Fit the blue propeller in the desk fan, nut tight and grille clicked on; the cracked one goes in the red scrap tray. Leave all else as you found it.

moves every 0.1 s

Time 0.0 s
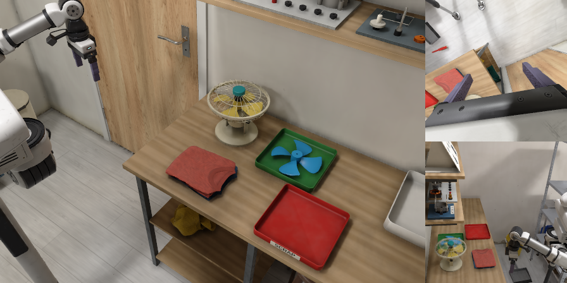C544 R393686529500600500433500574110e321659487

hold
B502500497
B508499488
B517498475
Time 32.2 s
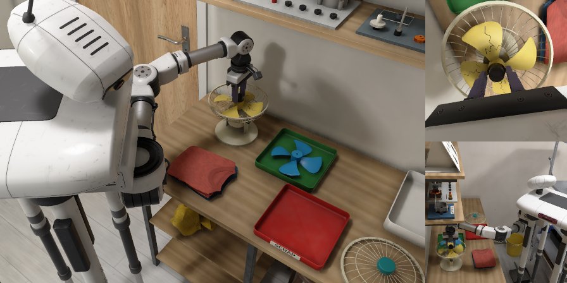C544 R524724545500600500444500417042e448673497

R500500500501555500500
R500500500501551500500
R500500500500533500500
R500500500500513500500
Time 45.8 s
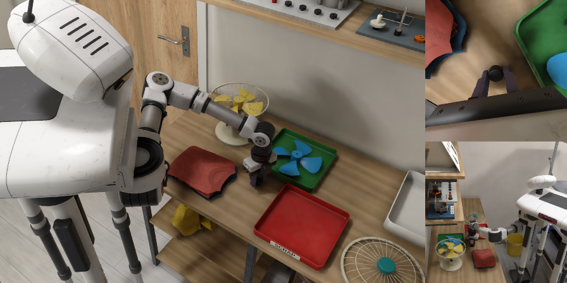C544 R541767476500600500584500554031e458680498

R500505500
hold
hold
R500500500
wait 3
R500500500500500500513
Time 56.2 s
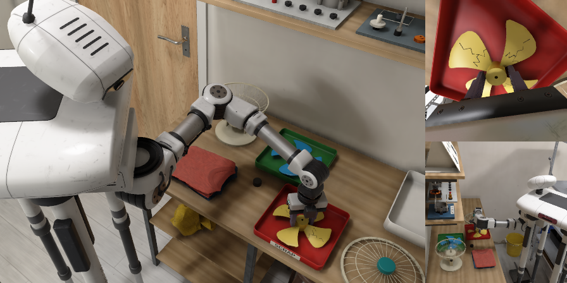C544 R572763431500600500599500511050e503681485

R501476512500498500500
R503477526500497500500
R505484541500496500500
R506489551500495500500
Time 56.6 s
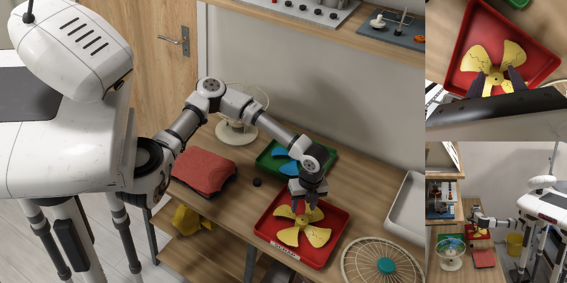C544 R573754441501600500599499515050e498676487

R506494555500494500500
R506496556500494500500
R506498556500494500503
R507499557500494500500
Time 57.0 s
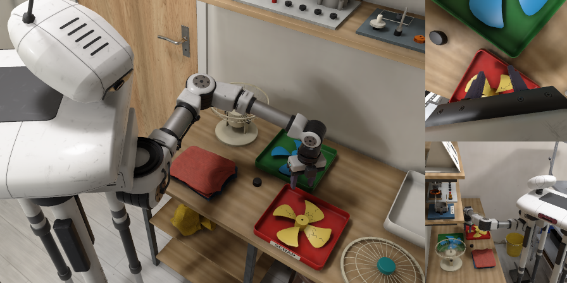C544 R575752464500600500597500523050e490676491

R507500557500494500500
R507500556500495500500
R506500556501495500500
R506500556501494500500
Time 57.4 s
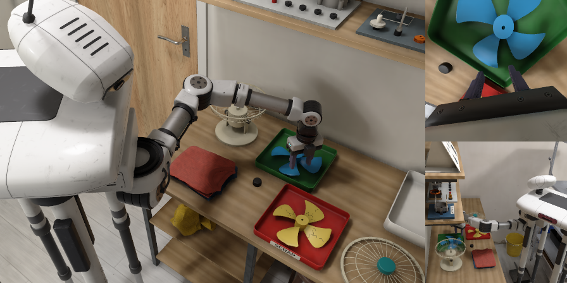C544 R578752487500600499595500531053e489678492

R506500551501495500500
R505500541500496500500
R504500527
R502500512501499499500
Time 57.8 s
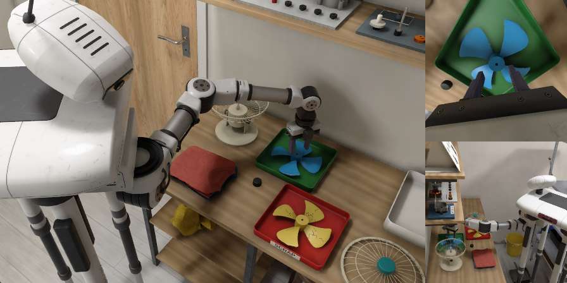C544 R579752504500600499593501536053e491681491

hold
hold
hold
hold
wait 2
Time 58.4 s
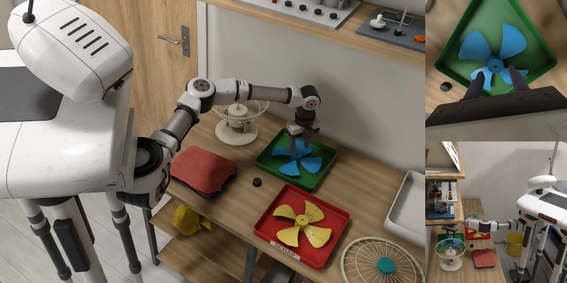C544 R579752505500600500593500536053e491681491

R500510500500500500497
R499519501
R499523501499501501500
R500519500
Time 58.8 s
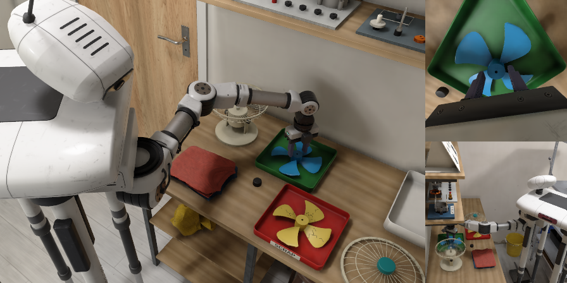C544 R579758505500600499593501536050e491684491

R500516499
R500512500
hold
R500502500
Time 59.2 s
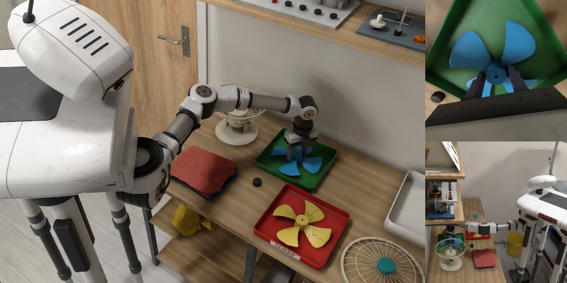C544 R579763505500600500593501536050e492686491

hold
R500500500500500500460
R500500500500500500460
R500500500500500500460
hold
R500500500500500500460
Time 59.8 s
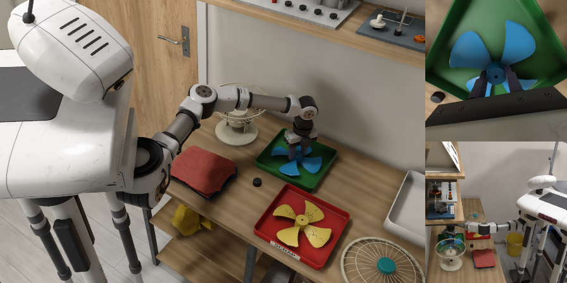C544 R579763505500600500593501536038e492686491

R500500500500500500490
R500500500500500500490
R500500500500500500490
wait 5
R500483500
R500465500
R500449500e495478500
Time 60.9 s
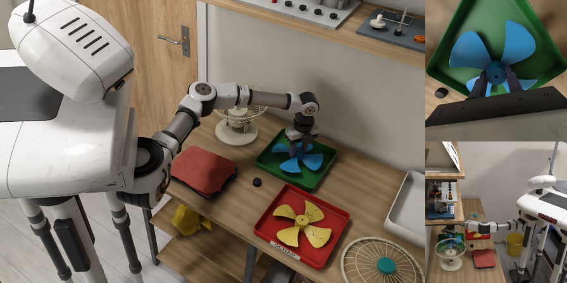C544 R579759505500600500593500536038e491683491

R499444499
R500441500
R499442501
R495443503
